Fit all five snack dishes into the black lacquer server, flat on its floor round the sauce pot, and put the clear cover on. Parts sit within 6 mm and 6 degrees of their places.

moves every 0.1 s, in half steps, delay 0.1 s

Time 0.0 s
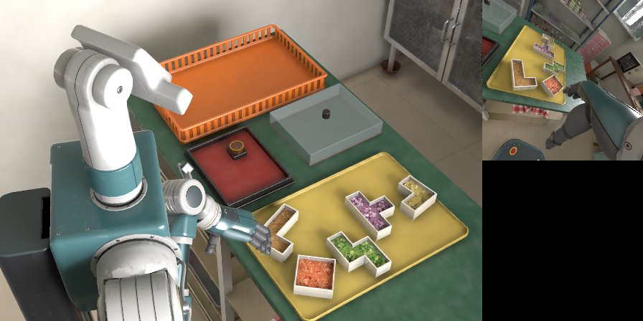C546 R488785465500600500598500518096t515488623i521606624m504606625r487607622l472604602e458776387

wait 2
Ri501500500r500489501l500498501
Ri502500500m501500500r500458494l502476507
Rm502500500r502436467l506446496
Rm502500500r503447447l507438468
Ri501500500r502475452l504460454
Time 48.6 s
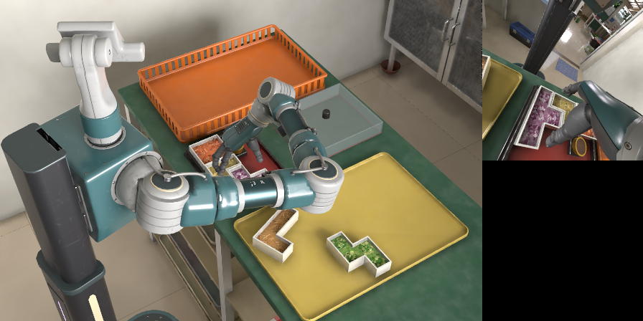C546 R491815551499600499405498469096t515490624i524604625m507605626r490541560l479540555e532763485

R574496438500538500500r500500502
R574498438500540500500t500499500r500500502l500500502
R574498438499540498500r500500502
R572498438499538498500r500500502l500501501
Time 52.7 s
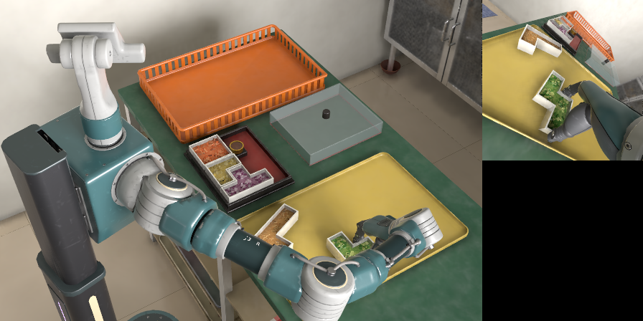C546 R568827487499600498449501586085t515498626i523599626m506598626r491540559l479540554e527755417

R489448512
R477436524t502536500i499479503r499501499l500501498
R461444546
R444458569
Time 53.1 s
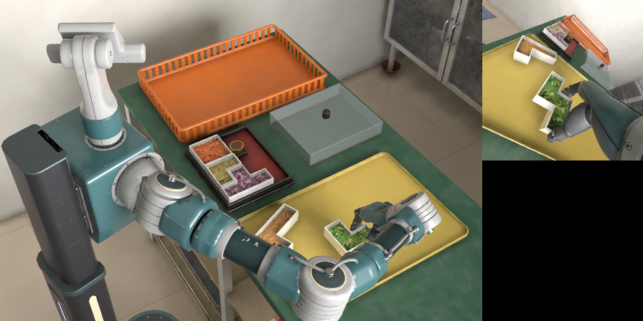C546 R565816491499600498449502586085t515498626i524599626m506598626r490540557l478541552e526752415

R435474580r500501499e513496520
R434484583501502502500
R434492583
R433496581501500502500i498478503r500502499
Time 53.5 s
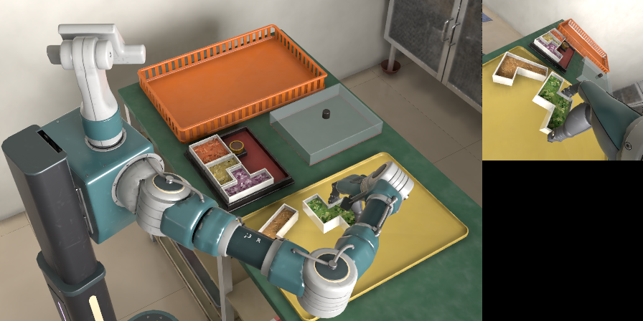C546 R552812508499600498450501587086t515498626i524599626m506598626r490541556l478542551e529752419

R431496582
R432494584
R434494583
R434496583e518506562
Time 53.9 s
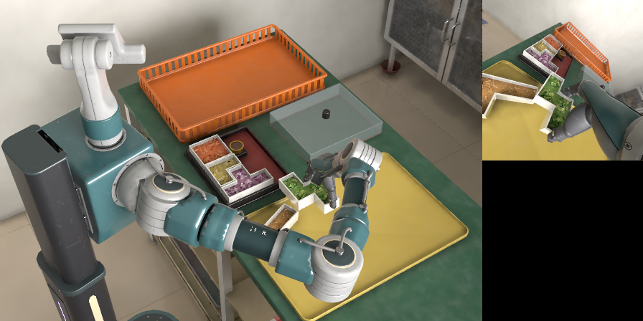C546 R538811526499600498450501586086t515498626i523599626m506598626r490543556l478542551e533755429

R431498582501500502500
R431498582
R433498581
R435498580
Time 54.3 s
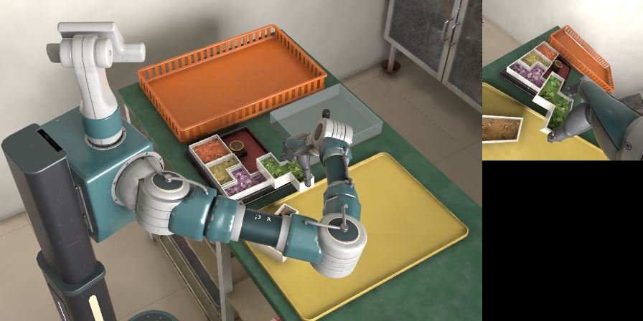C546 R524811544498600498450501586086t515498626i523599626m506598626r490543556l478542551e536757443

R440502574e505506571
R449508561e502502563
R463512543
R477514527501502502500
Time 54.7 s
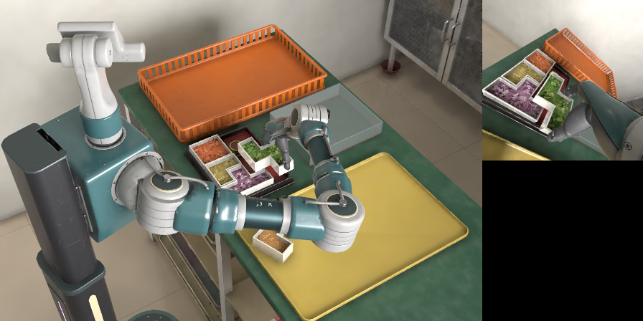C546 R513813559498600498450501586086t515498626i523599626m506598626r490543556l478542551e537758459

R489508512
R495502503500500500500
R497498499t501535500i499477502m501482499
hold
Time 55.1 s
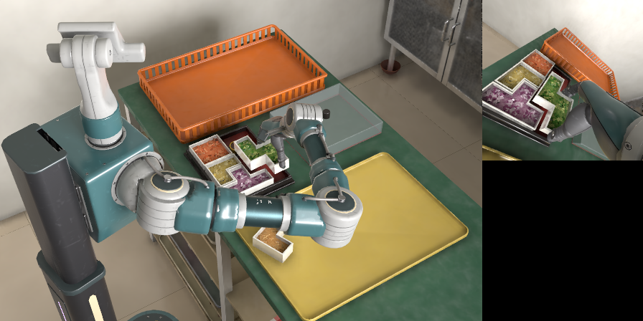C546 R511814562498600498450500587086t515498626i523599626m506598626r490543556l478542551e537760463

hold
R499502498499500506500
R500506500495498510500i498480502
R500508500496498509500
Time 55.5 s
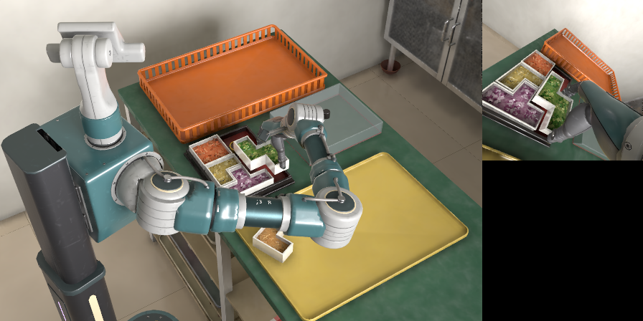C546 R511815561495600497450500587085t514497625i523597627m507597626r490543556l478542551e537760463

R498508501
R497508499500500500500
R497508499
R496510500
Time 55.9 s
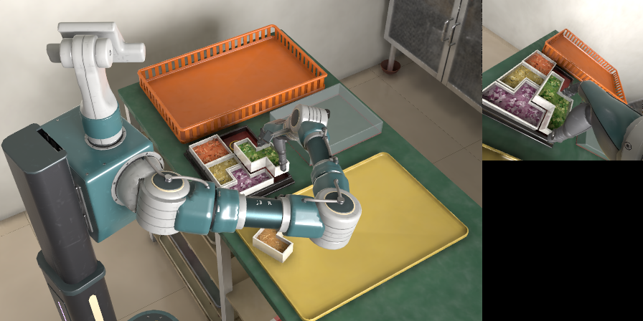C546 R511817561492600496449500586085t514497625i523597627m507597626r490543556l478542551e537762463

R497510499
R497508499
R497508499
R497510499
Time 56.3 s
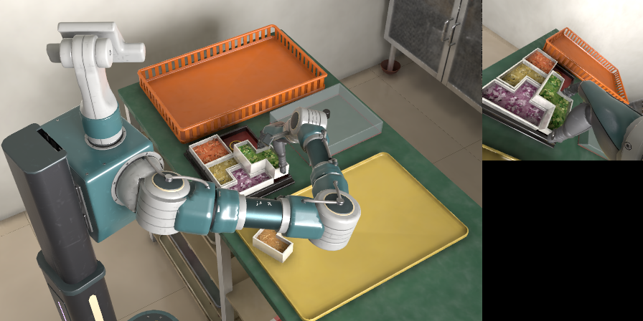C546 R511819561492600496449500586085t514497625i523597627m507597626r490543556l478542551e536763463

R497510499t503536500
R497510499
R496494500
hold
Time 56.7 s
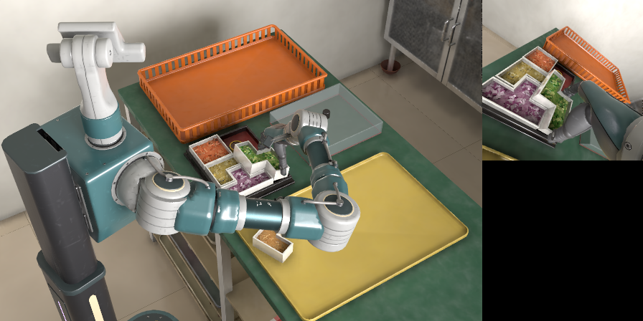C546 R511821562492600496450499586085t514497625i522597626m507597626r490543556l478542551e536764463

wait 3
R497500499
hold
R500496500
R501496502
R501498502
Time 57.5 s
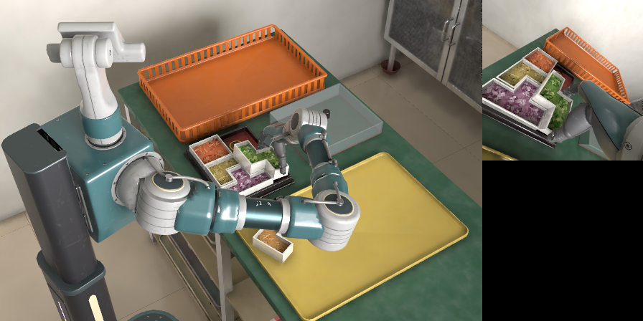C546 R511820562492600496449500586085t515497625i523597627m507597626r490543556l478542551e536763464

R499504503
R498506501
R497506499
hold
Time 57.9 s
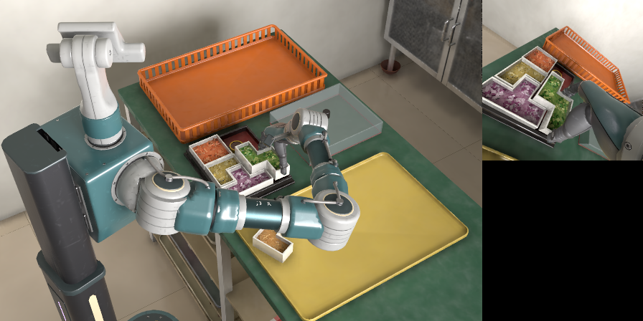C546 R512821562492600496449500586085t515497625i523597627m507597626r490543556l478542551e536764464

hold
hold
R496498500501500497500
R491500501501502494500
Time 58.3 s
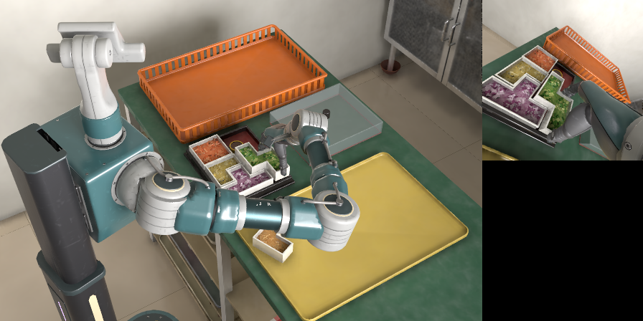C546 R512821562492600496449500586085t515497625i523597627m507597626r490543556l478542551e536764464

R490504499503502493500
R493506500t502535500i499479502m499483499
R497506499
R498506501
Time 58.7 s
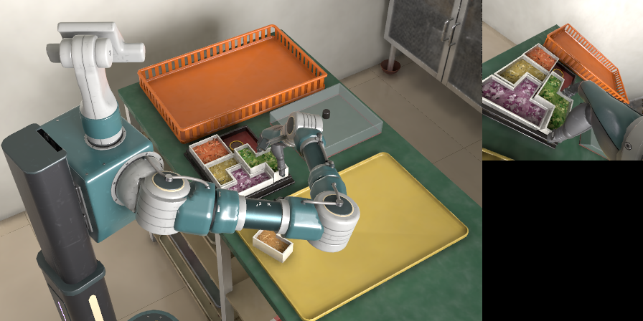C546 R511822562496600497450500587085t515497625i523597627m506597626r490543556l478542551e536764463

R497506499
R496506498
R496506498
R497506499
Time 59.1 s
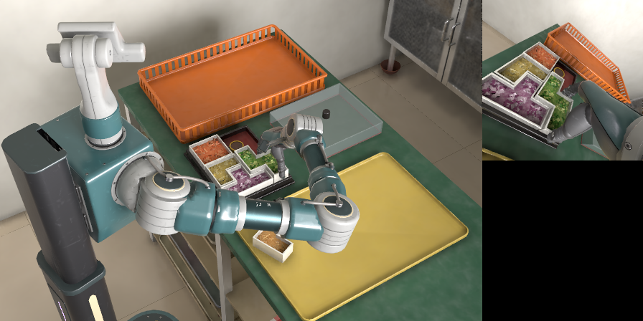C546 R511824562496600497450500587085t515497625i523597627m506597626r490543556l478542551e536765463

R499508498
R497508499
R497506499
hold
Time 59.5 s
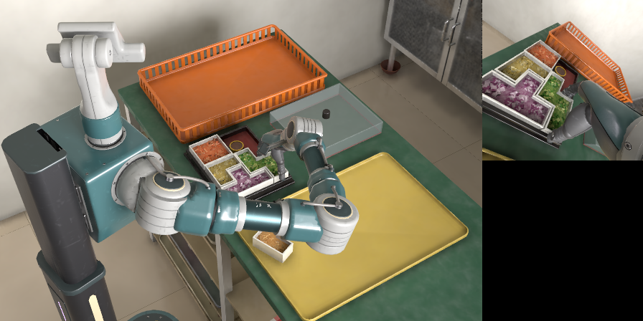C546 R511826561496600497450500587085t515497625i523597627m506597626r490543556l478542551e536766463

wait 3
R500500500
hold
R497498499t501534501
R497498499
hold
hold
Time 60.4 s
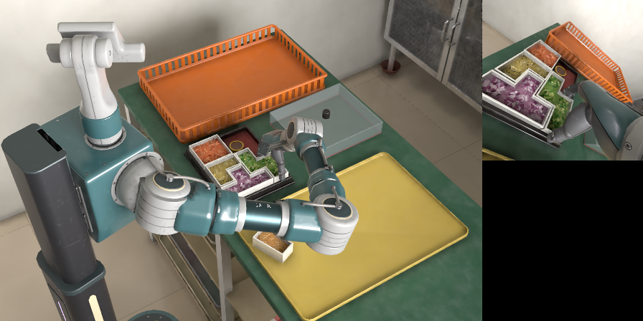C546 R511826561496600497450500587085t515496625i523597627m506597626r490543556l478542551e535766463

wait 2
Rt501531501i499481502m500485500
R498500501500498500500t500514502i500491502m500493501
Rt500499500i500501500m500501500
hold
Rt500499500i500501500m500502500
Rt500499500i500501500m500502500
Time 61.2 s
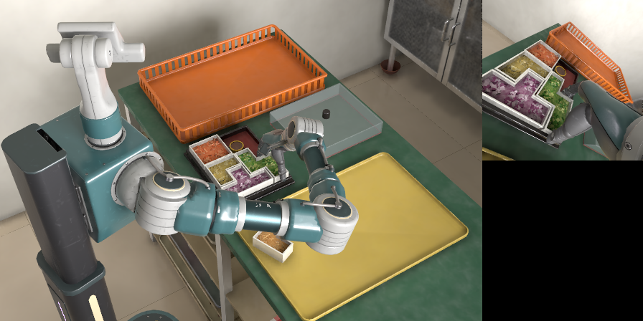C546 R511826562496600497449500586091t515493625i523600626m506599626r490543556l478542551e535766463

R497498499t500499500i500501500m500503500
R497484499i500501500m500502500
R498468497
R497456476500496500500m500503500r500499502l500499501
R495452451500490500500t500502500m500498500r500497510l501497509
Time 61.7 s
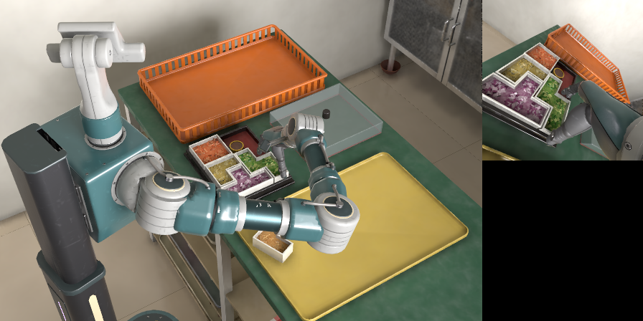C546 R511822561496600497449500586093t515493624i523601626m506601626r490543556l478542551e536765463

R495462422500484500500t500507500i500495499m500492499
R495476403501480497500t500511500i500492499m500489499
R496486393501478497500t500511500i500492499m500489500
R495492392500476500500t500510499i501491499m500495500r500500501
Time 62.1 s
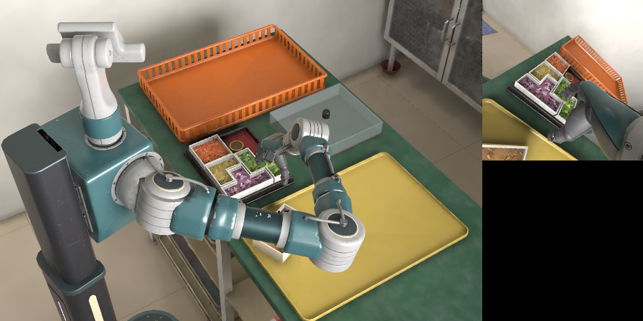C546 R511814543497600498439500579077t515501625i523593626m506593625r490540565l479539560e536761449

R495498392500476500500t500504500i501495500m500495500e481478408
R495500396501478497500t500503500i500495500m500495500
R495504403501480497500t500505500m500497500
R495512418500482500500t501515499i499493500m500494499r500500498l500501498
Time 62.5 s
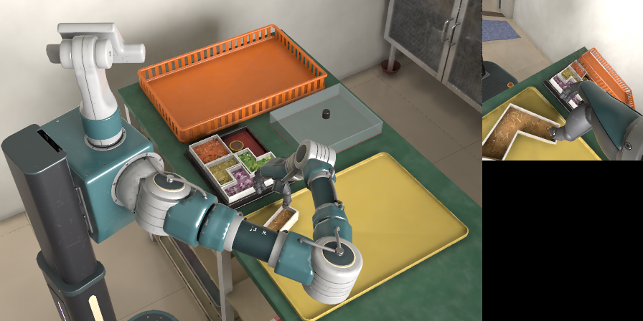C546 R510814520499600499427500568064t515508625i524587625m506586625r490540566l479539560e532756429

R497518443500486500500t500503500i500497500m500498500r499500500l500501500
R497520466501492497500t500496500i501500500m501500500r500500501
R498514485i501502500m500502501r500500501l500500501
Ri500502500
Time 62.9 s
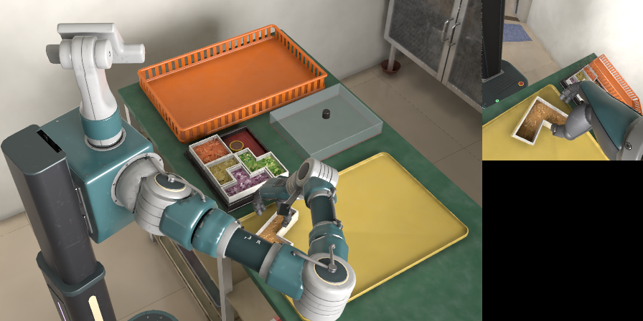C546 R510817509500600500421500561057t515512624i524584625m506584625r490540566l479540560e528754418

hold
hold
R498510501498498501500
R501522502497498502500
R501528502
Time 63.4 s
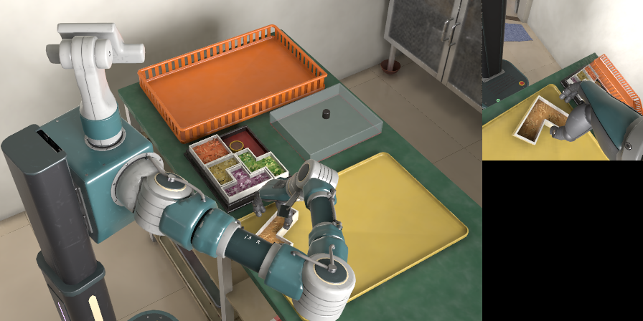C546 R510818509500600499421501561061t515509624i524585625m506585626r490540566l479539560e528755418

R498528501t500503500i500497500m500497500
R496524500t500508500i500496500m500496499r500500499l500500499
R497518499t500503500i500498500m500498500r500501500l500499500
R498508501t500506500i500494500m500494500r500501500
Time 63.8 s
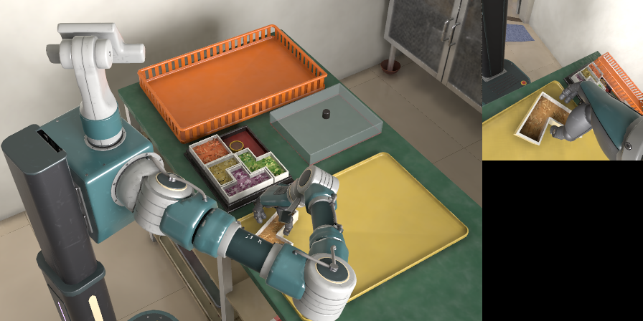C546 R510825509499600498420501560056t515511624i524583625m506583625r490540566l479539560e528757420

R498504501t500509500i500489500m500489500r500500501
Rt500511500i500488500m500488500
Rt500506499i500497499m500497499r500499500l501501499
R497498499t501519496i499493499m500494498r500500497l501501498
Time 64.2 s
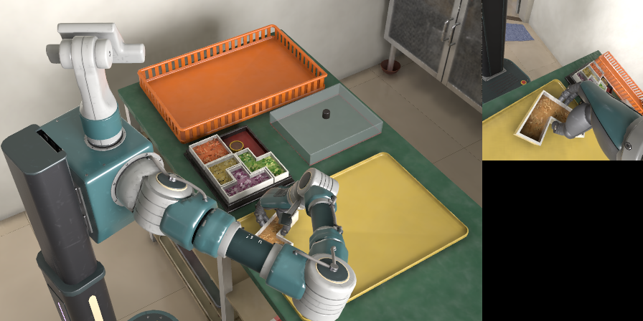C546 R510826509499600498420501561041t515518625i524574626m506574626r490540566l478539560e528757420

Rt503533490i498487497m500487495l501500497
Rt503536488i498483496m500483494r500500497l501500497
Rt504537487i498479495m499480493r500500497
Rr500500497l500500498
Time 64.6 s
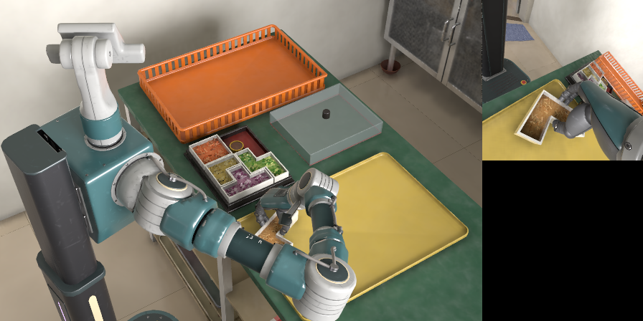C546 R510826509499600498420501561038t515521624i523575625m506575625r490540564l479539557e528757420

Rr500500497l500500498
Rr500500497l500500498
hold
Rt504537486r500501497l500501498
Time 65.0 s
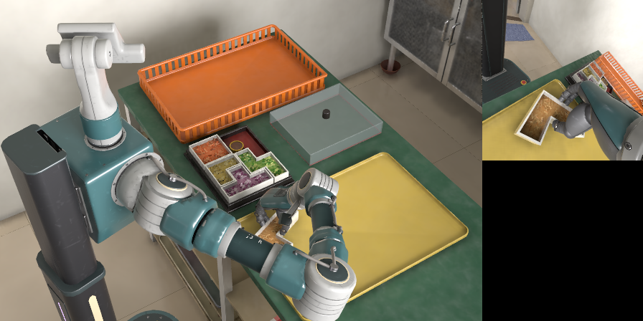C546 R510826509499600498420501561038t515521624i523574625m506574625r490540560l479539554e528757420

hold
hold
R497482502r499501498l500501499
R496464505500502500500
R495448518500512500500
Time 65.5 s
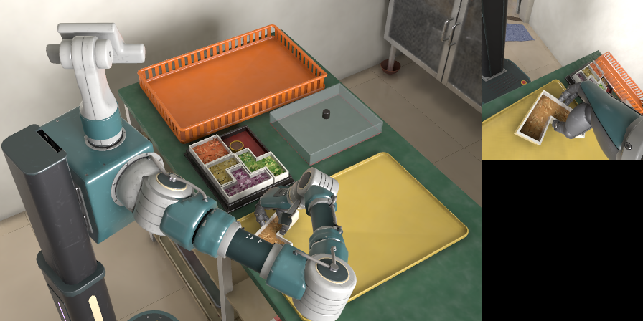C546 R510825509499600498420501560038t515521624i523574625m505574625r490541557l479540552e528757420

R491440534500524500500r500502499l500501499
R487448554500538500500
R485466569500548500500e515494531
R483480577500552500500
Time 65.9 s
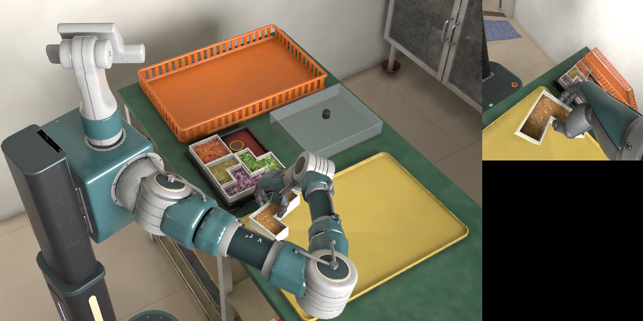C546 R509814516499600498432501573038t515521624i523574625m505574625r490543556l478542551e529755421

R483488577500554500500
R482492576500554500500
R482494576502554499500
R482496576502554499500
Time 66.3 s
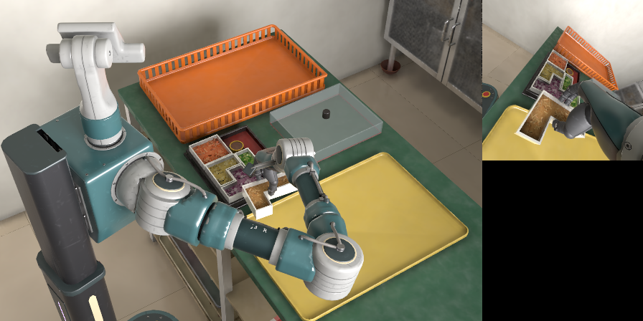C546 R506811533498600498466501594038t515521624i523574625m505574625r490543556l478542551e533756432

R482498576502554499500
R483498577499556498500t502537487
R483500577499556498500
R483498577501554497500
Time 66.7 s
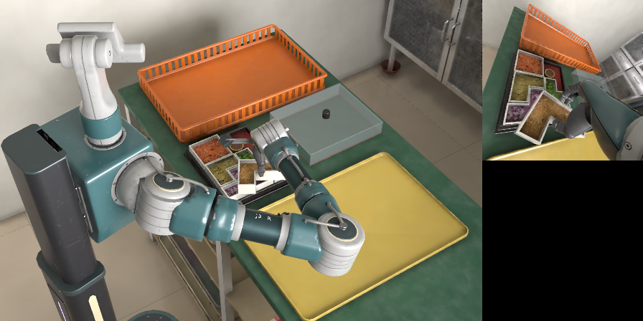C546 R503810549498600499506501600038t515521624i523574625m505574625r490543556l478542551e536762450

R485498576501554497500e490522606
R485498576501556497500t503536487m500482494e481518612
R485500576499556498500e472516615
R483502577499554498500
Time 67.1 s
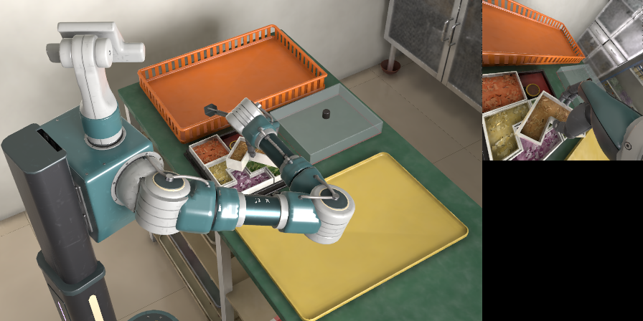C546 R500810566499600500545500589038t514521624i523574625m506574625r490543556l478542551e534767474

R484502575499552498500t503535488i499481495
R484504567499550498500
R486508559499544498500
R489512545499532498500
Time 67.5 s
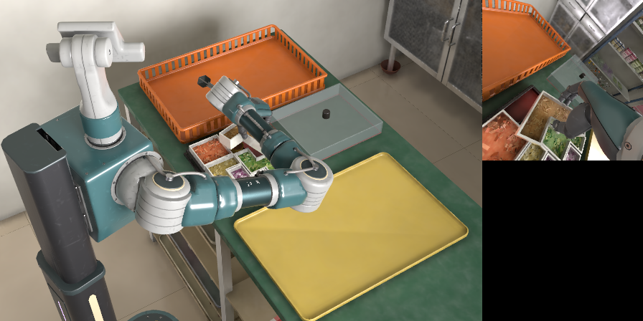C546 R497811582499600500576501565038t514521624i524574625m506574625r490543556l478542551e525770497

R492512529499520498500
R496508512502510499500t504534488i498482495m500483494
hold
hold
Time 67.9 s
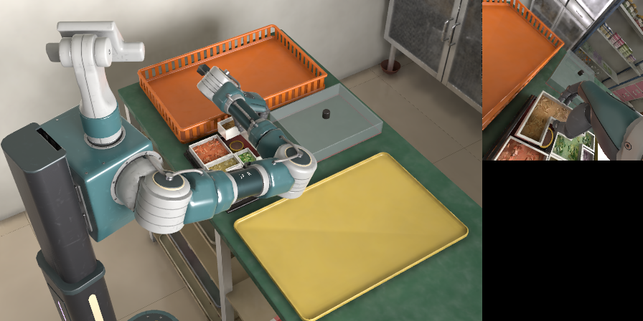C546 R496813589500600499586500551038t514521624i524574625m506574625r490543556l478542551e518772506

Rt504535488
Rm499482494
hold
R497500499500502500500
R497504499502506503500
R497508499504508502500
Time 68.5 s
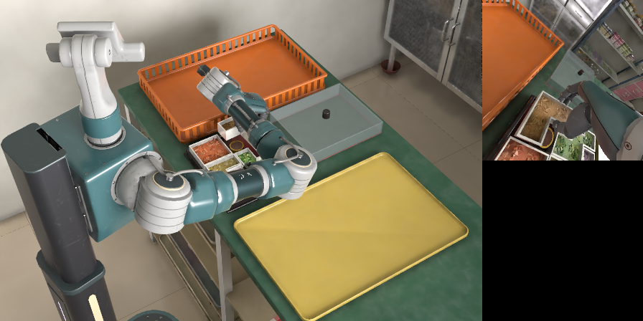C546 R496814589500600500586500550038t515521624i524574625m507574625r490543556l478542551e518772506

R497510499
R497508499
R497508499
R497508499
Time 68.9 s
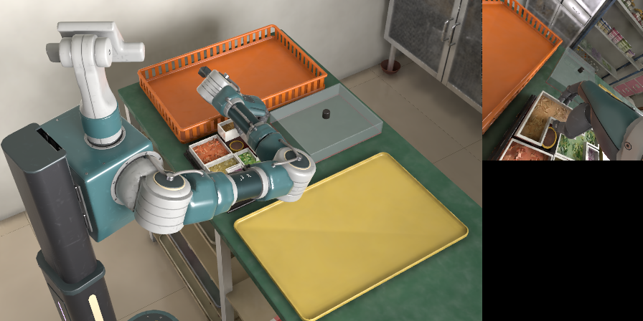C546 R496816589499600502588500547038t515521624i524574625m507574625r490543556l478542551e517774505

R497508499
R497508499t505535488
R497510499
R497510499
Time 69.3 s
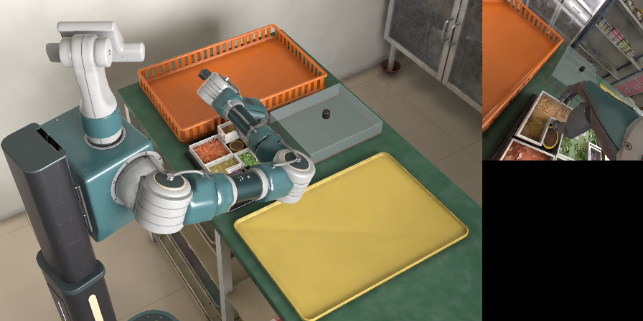C546 R496818589499600502588500547038t515521624i524574625m507574625r490543556l478542551e517775505

R497508499e502498499
R498508501
R500508500
R497508499
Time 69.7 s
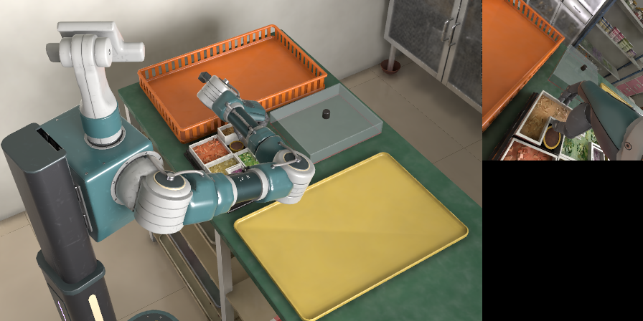C546 R496820589499600502588500547038t516521624i524574625m507574625r490543556l478542551e517775505

R499508498
R497510499
R497510499
R498510501
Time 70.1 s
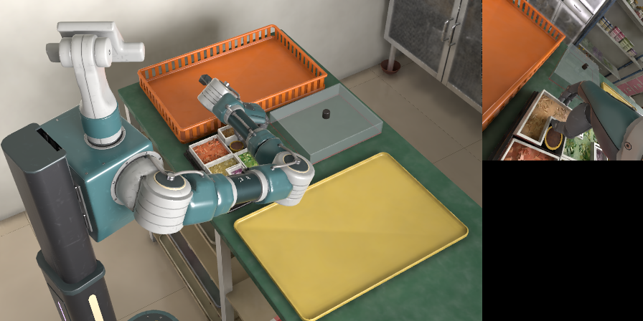C546 R496823589499600502588500547038t515521624i524574625m507574625r490543556l478542551e517777504

R497498499
R497498499t505536487m498482494
hold
hold
